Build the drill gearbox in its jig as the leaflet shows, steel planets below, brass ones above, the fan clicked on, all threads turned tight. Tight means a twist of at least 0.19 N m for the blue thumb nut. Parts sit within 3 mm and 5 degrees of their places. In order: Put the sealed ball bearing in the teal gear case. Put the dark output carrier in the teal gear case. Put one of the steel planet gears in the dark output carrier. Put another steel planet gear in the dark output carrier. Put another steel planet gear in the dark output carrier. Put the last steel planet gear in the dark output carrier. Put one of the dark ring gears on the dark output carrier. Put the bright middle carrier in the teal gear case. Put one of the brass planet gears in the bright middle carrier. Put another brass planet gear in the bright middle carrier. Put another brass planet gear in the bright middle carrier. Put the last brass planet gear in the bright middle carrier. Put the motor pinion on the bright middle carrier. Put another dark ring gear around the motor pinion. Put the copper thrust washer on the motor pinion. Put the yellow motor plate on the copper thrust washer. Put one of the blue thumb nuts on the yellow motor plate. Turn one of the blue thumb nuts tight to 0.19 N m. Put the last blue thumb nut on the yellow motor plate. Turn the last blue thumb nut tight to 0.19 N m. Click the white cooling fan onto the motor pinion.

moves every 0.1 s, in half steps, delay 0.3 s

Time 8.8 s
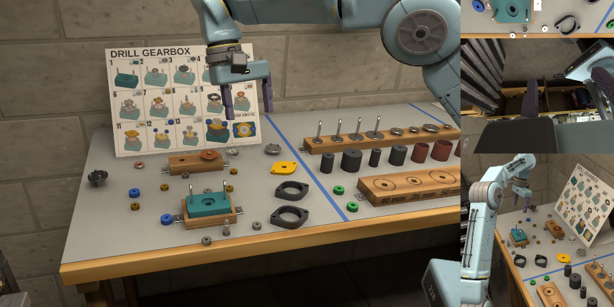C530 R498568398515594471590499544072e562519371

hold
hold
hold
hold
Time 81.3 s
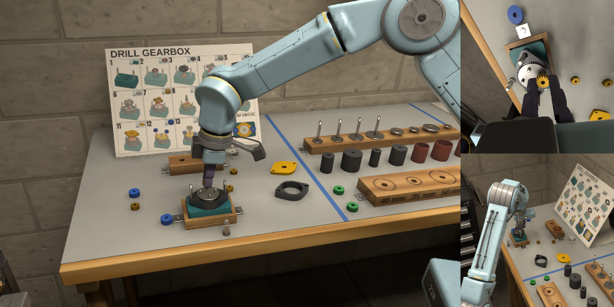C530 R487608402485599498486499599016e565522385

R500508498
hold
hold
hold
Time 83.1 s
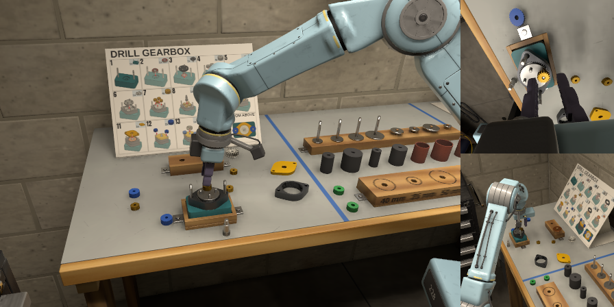C530 R485605402485599499488499599027e565521384

R394524502501538510500
R400544503503536510500
R412558502503530508500
R438566504502522506500
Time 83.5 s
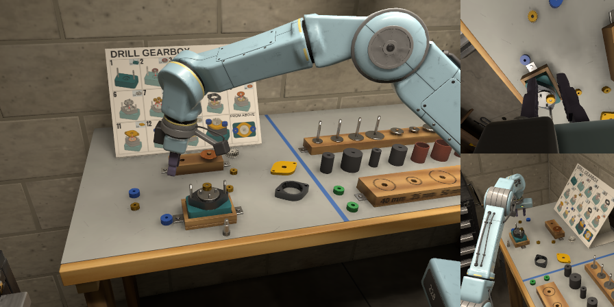C530 R466601403479598502511500599027e553532381

R462566503500512504500
R482550503500506504500
R494532500
R500514500
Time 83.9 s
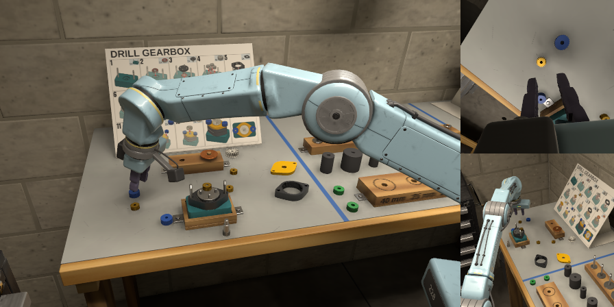C530 R447612403475596509533499594027e538554377

hold
R500502500
hold
hold
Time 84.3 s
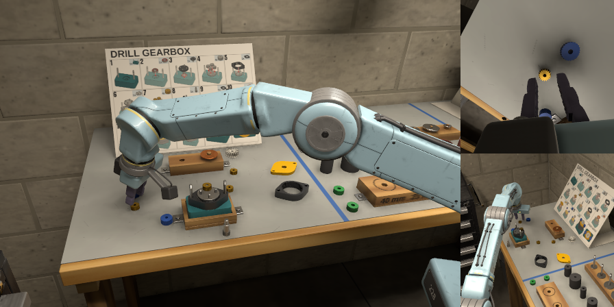C530 R445620403474596510535500594027e536560377

R500504500
R502508500500498500500
R502518500
R500522500500498500500
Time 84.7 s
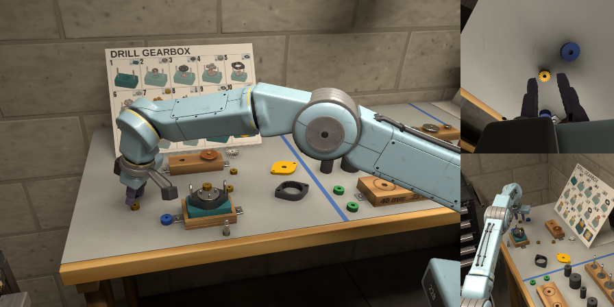C530 R445620403474596510535500594027e536560377

R500522500
R500514502
hold
R502500502
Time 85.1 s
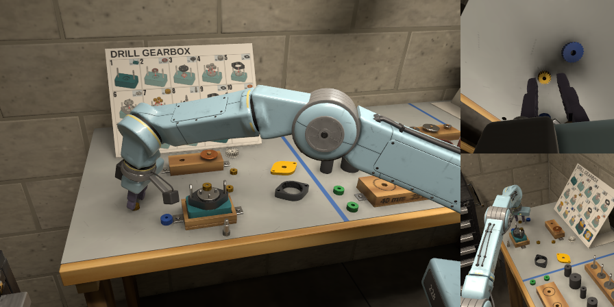C530 R445623403474596509534500594027e536561378

R502500502500500500473
hold
hold
hold
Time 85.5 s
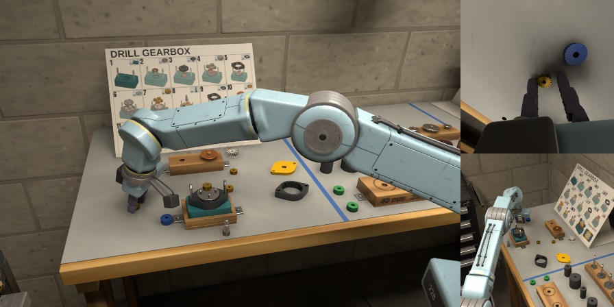C530 R445625404474596509534500594027e536561378

hold
hold
hold
hold
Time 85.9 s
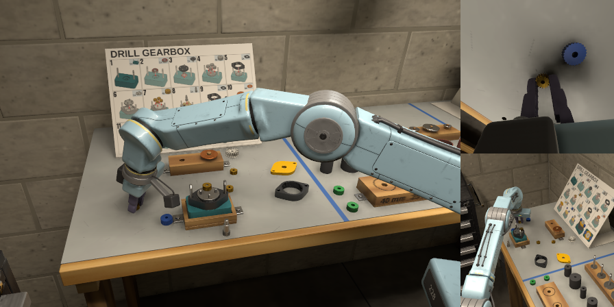C530 R445625404474596509534500594016e536561378

R502488500
R506476498500504500500
R518458495500512500500
R533446492500522498500
R557430488500536498500
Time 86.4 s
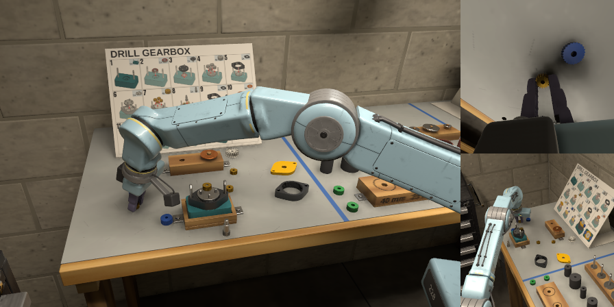C530 R445623404474596509534500594016e536561378

R577426483500548500500
R593430483502558500500
R602442481500566498500
R602460481500568498500
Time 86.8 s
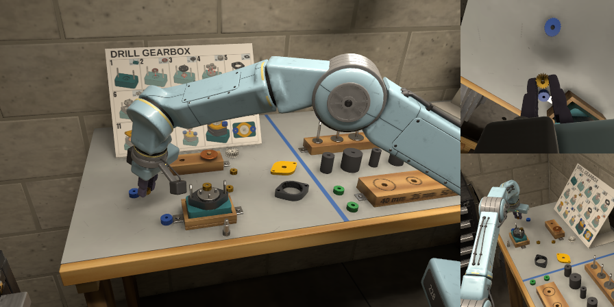C530 R452613402476596514549500587016e542546374

R595478485500562498500e549440457
R577508487500548498500
R553530492500534498500
R527536494500518498500
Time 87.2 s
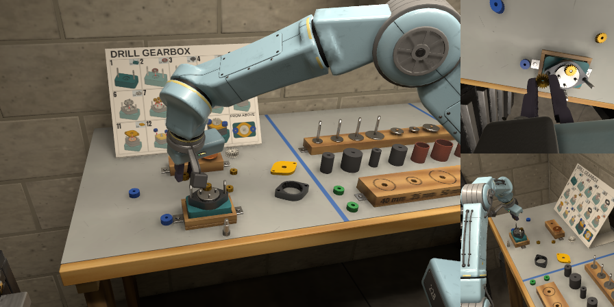C530 R476600397485596524587501550016e555524362

R510526497500508500500
R504514500
hold
hold
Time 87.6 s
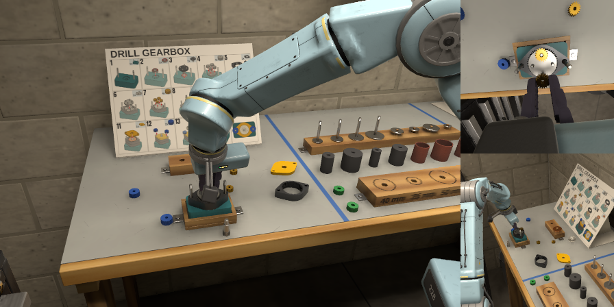C530 R486605396491596527595500530016e559519357

hold
R498502500
R498506500
R498510500
R500510500
R500510500500502500500
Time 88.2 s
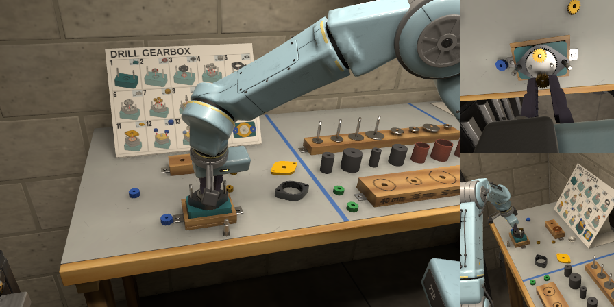C530 R486606396491596527596500529016e558519357

R500510500
R500510500
R500508500
R500506500
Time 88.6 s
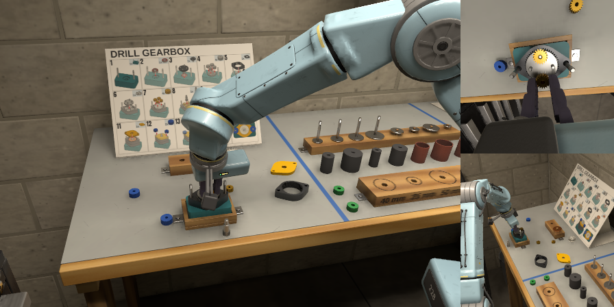C530 R486608396492596527596500529016e557520357

hold
hold
R500500500500500500510
R500500500500500500505
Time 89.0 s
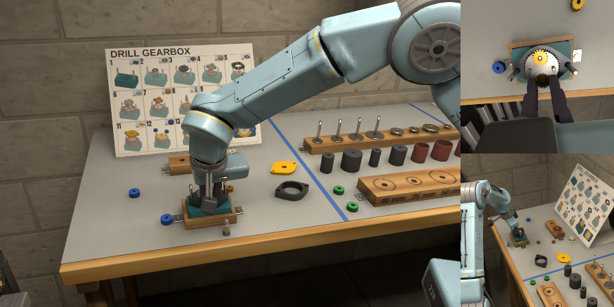C530 R486610396492596527596500529016e557521357

hold
hold
hold
hold
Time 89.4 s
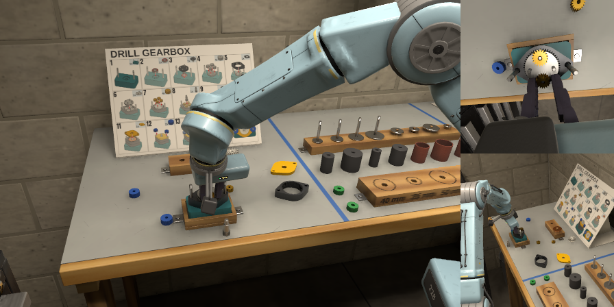C530 R486610396492596527596500529022e557521357

R498498498
R498486498
R500472500498498498506
R502450506498492498500
R505440514496484500500
R514456527492468497500
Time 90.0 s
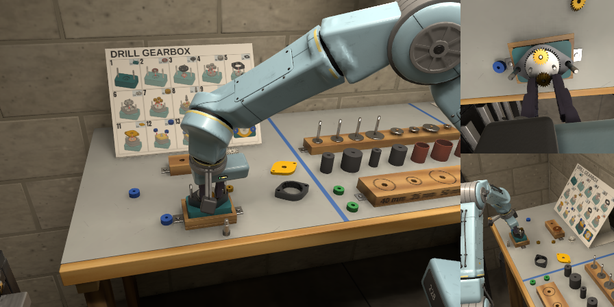C530 R486609395492596527596500529021e557521357

R521484542488450493500
R524518554487438489500
R530544560485430487500
R530564560485428487500
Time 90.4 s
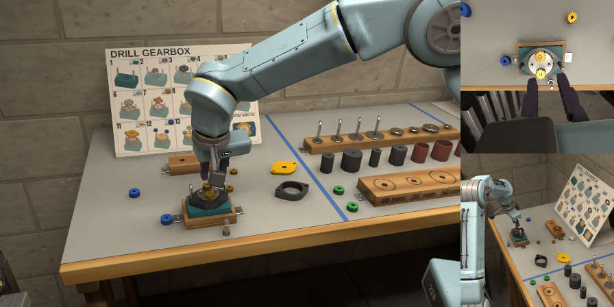C530 R488598399490597522591500542027e562516362

R530572558489430485500
R525566548493440487500
R521556540495452490500
R516540527497468492500
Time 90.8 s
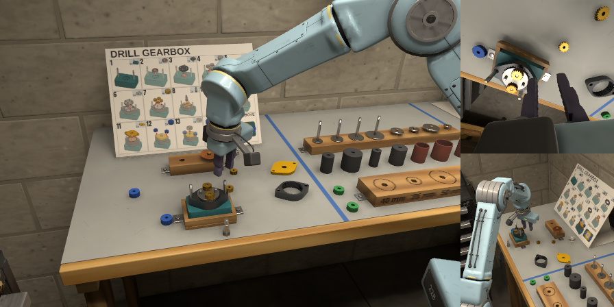C530 R494607411492599507559499581027e565519379

R509524515498482496500
R504510506500492498500
hold
R500500500
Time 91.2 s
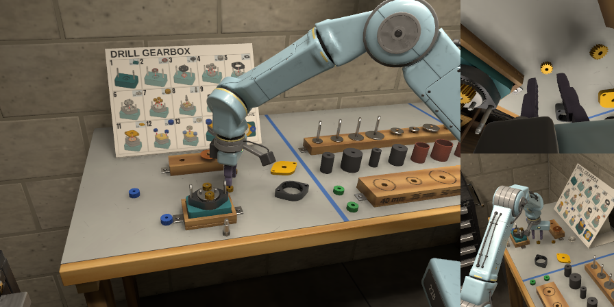C530 R498619420499600500526500597027e563527391

hold
hold
R500504500
R500510500
R500516500
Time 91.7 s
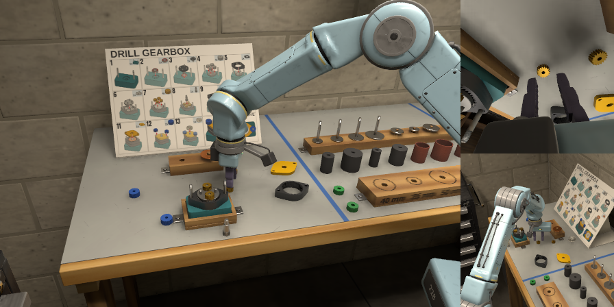C530 R499620421500600500522500597027e562528392

R500520500
R500518500
R498512500
R500506502
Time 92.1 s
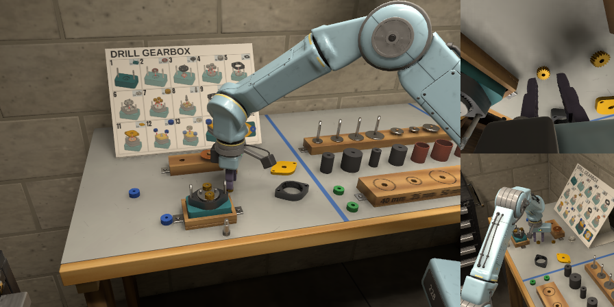C530 R499622421500600500522500597027e562529392

hold
hold
R500498500500500500473
hold
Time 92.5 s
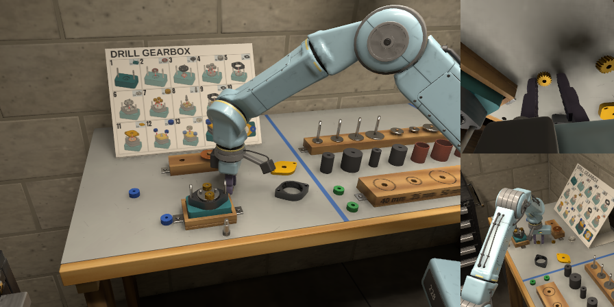C530 R499625421500600500522500597027e561530393

hold
hold
hold
hold
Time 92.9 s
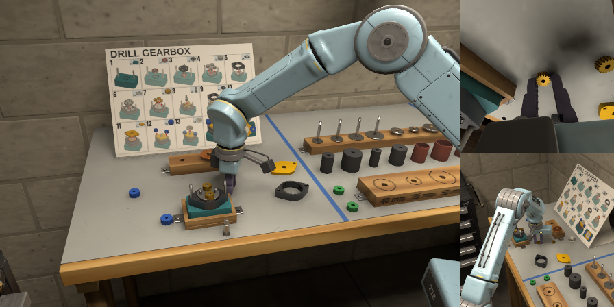C530 R499625421500600500522500597017e561530393

R500490500
R498474496500498500500
R497450488500492500500
R492432475500484500500
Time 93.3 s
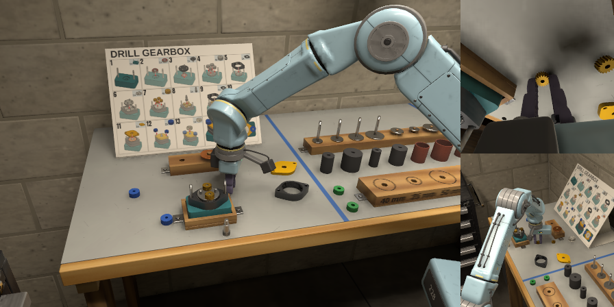C530 R499625421500600500522500597016e561530393

R487416455500474500500
R482412439500464500500
R481428434500460500500
R480456436500462500500
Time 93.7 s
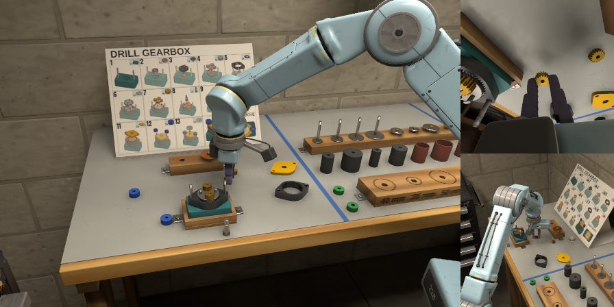C530 R498615418500600500516500599016e564525390

R486494449500470500500
R490524465500478500500
R493536481498488500500
R497530492500496500500
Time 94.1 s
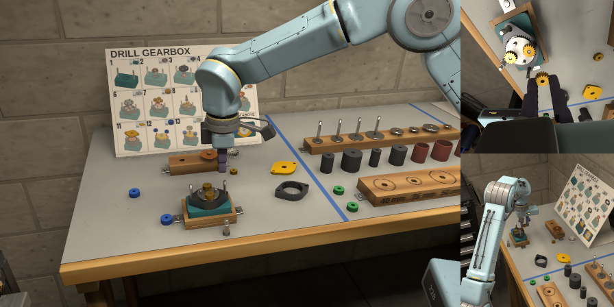C530 R494600405500600501488499599016e567519382

R500514498
R500504500500500500500
hold
hold
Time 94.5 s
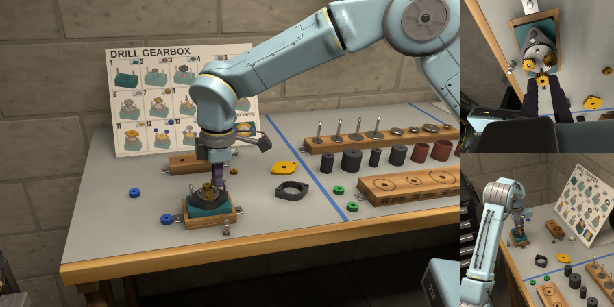C530 R492606400500600500477500597016e564521382

hold
R500504500
R502508500500498500500
R502510500
R500510500
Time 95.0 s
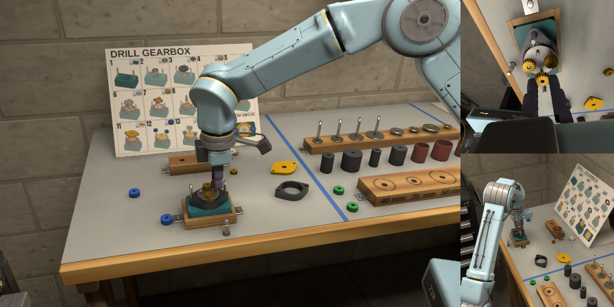C530 R492606399500600500477500597016e564521382

R500510500
R500508500
R500508502
R500510500
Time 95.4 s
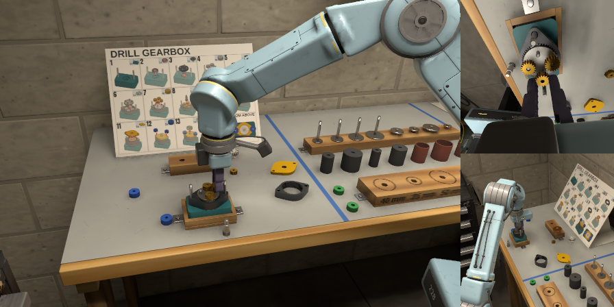C530 R493608399500600500476500597016e564522382

R500506500
hold
hold
R500500500500500500510
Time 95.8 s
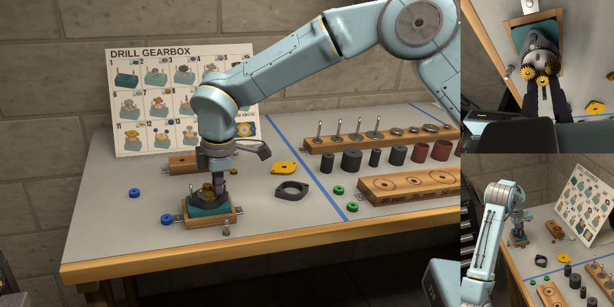C530 R493610400500600500476500597016e563522383

R500500500500500500505
hold
hold
hold
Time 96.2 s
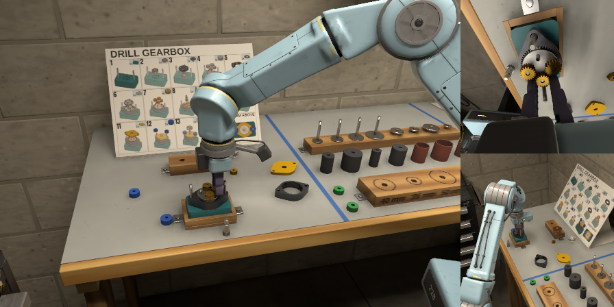C530 R493610400500600500476500597020e563522383

R500500498
R500494498
R500482498
R502464504500500500506
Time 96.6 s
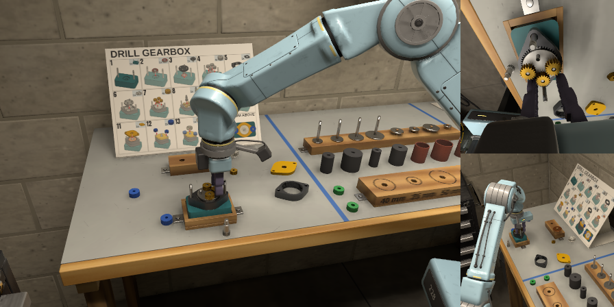C530 R493610400500600500476500597023e563522383

R503444514
R506444532
R510464553
R515498577500498500500
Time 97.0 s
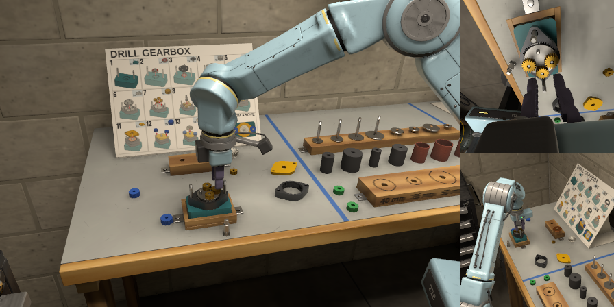C530 R493604400500600500476500597026e564521382

R521532596e504526556
R523556604
R521570604
R518570587500498500500
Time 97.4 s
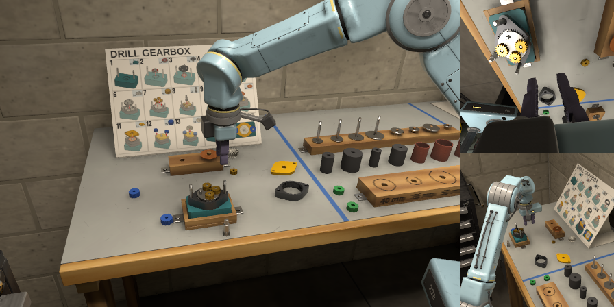C530 R496599413500600501476499597027e567520386

R515562573
R510548551
R506534527
R501518510
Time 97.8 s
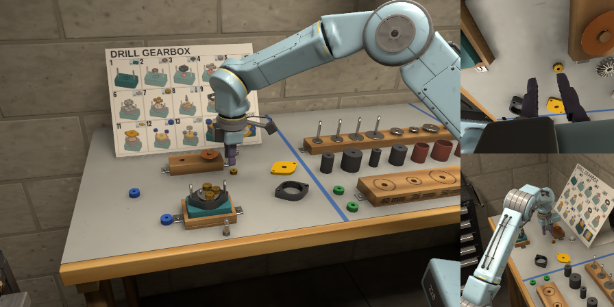C530 R500614434500600500475500597027e567529399

hold
R500502500
hold
hold
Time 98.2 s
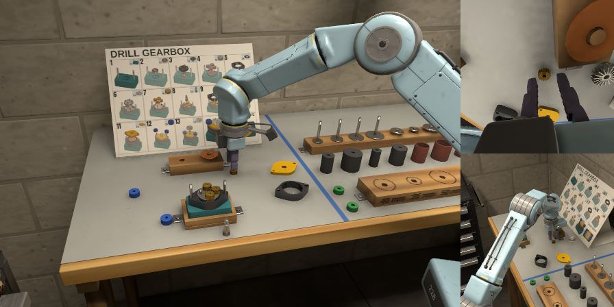C530 R501620440500600500475500597027e566535404

R500504500
R500508500
R500516500
R500520500
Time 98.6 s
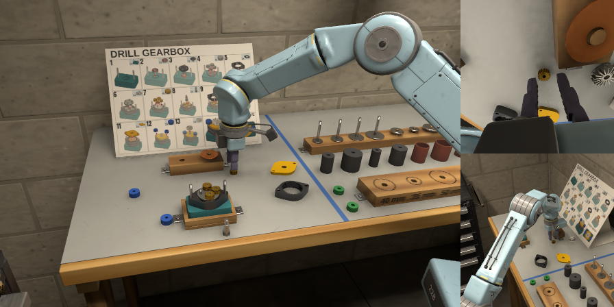C530 R501621440500600501475499597027e566535404

R500518500
R502512500
R500506502
hold
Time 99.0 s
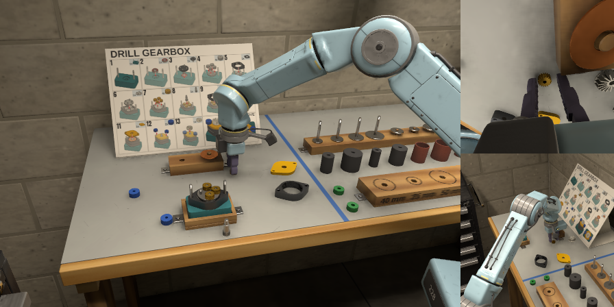C530 R501624440500600500475500597027e565536405

R500500502
R500498500500500500473
hold
R500500500
hold
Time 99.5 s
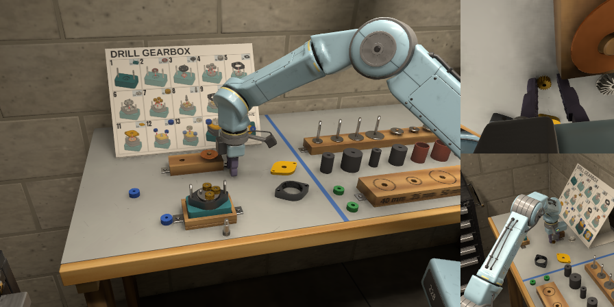C530 R501625440500600500475500597027e565537405

hold
hold
hold
hold
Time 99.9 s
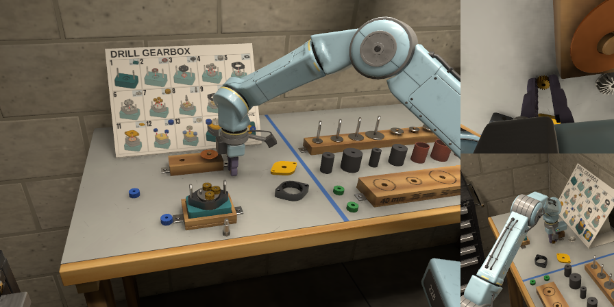C530 R501625440500600500475500597016e565537405

R500488498
R496474494
R488454475500502500500
R479440450
R468436419
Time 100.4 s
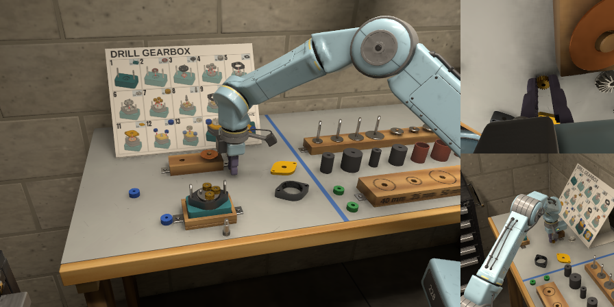C530 R501623440500600500475500597016e565536405

R457442399500502500500
R450452386
R452462386500502500500
R457478399500504500500
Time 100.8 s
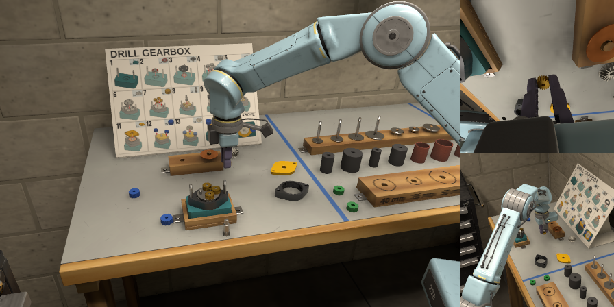C530 R495611427500600501476499597016e565530397

R464494415
R478508446
R488514471
R495512490
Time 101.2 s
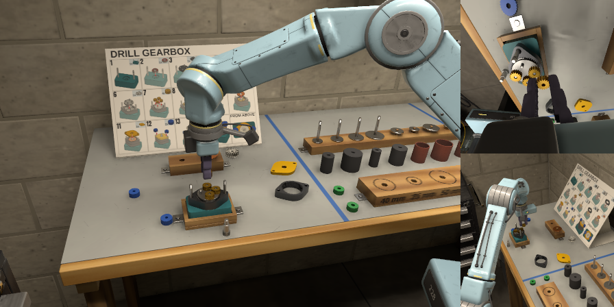C530 R485604403500600501478499598016e560526384

hold
hold
hold
hold
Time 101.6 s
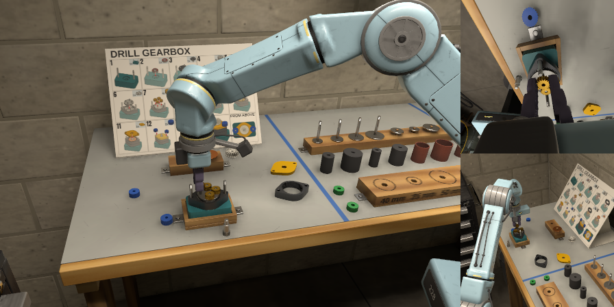C530 R483606397500600501478499598016e557527380

R502504500
R502508500500500502500
R500510500
R500508502500500502500
R500508500
R500508500
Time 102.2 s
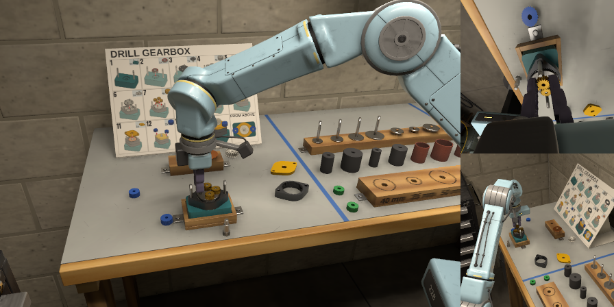C530 R483607397499600501478499598016e557527381

R498510500
R498510500
hold
hold
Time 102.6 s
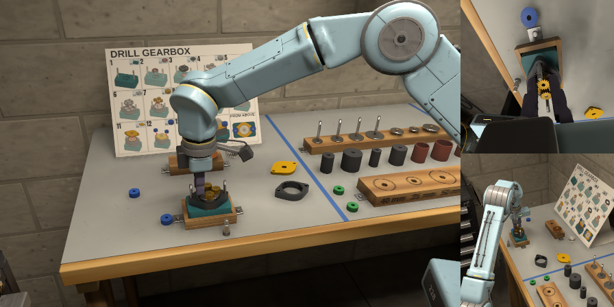C530 R483609398498600501478499598016e557527381

hold
R500502500500500500510
R500502500500500500505
hold
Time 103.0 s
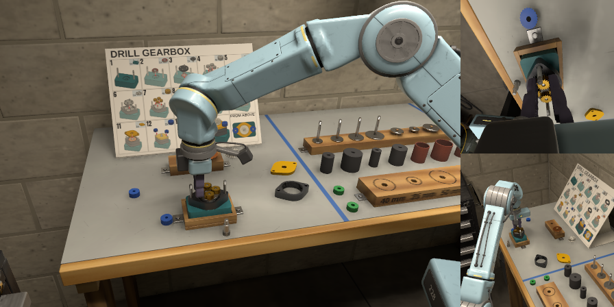C530 R483610398498600501478499598016e557528381

hold
hold
R502498498
R502496498
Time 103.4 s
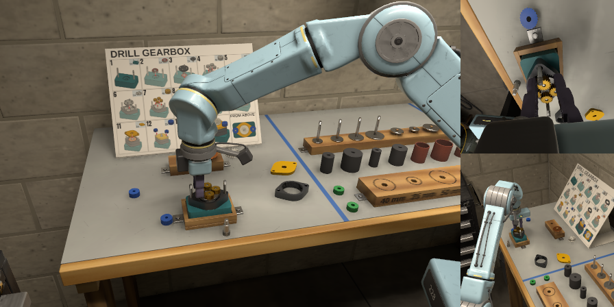C530 R483610398498600501478499598021e557528381

R500488498
R502480496500498500497
R513476489500484500500
R526480480500466500500
